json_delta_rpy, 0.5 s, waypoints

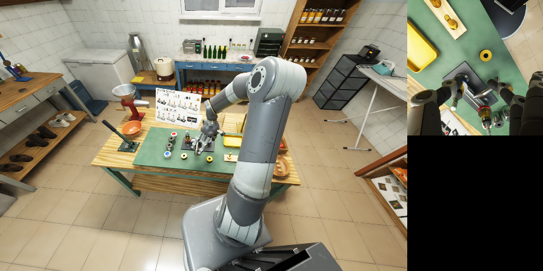R 532 -89 188, -2 5 -100, -42 90 6, 55, tips 0 -40 176, 30 121 160, 0 38 178, -30 122 160. Base. Head -19 49. Camera 13 131 896, 62 -21 -75, -33 -94 0

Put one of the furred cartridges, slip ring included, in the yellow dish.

{"arm": {"position": {"x": 66.7, "y": -18.7, "z": 22.4}, "rotation": {"roll": 1.1, "pitch": 0.7, "yaw": -24.9}, "thumb": {"thumb_x": 0.0, "thumb_y": -0.3, "thumb_z": 0.7}, "index": {"index_x": 0.0, "index_y": 3.9, "index_z": -3.9}, "middle": {"middle_x": 0.0, "middle_y": 0.7, "middle_z": -0.1}, "ring": {"ring_x": 0.0, "ring_y": 3.1, "ring_z": -2.2}}, "head": {"pan": 0.1, "tilt": 0.1}}
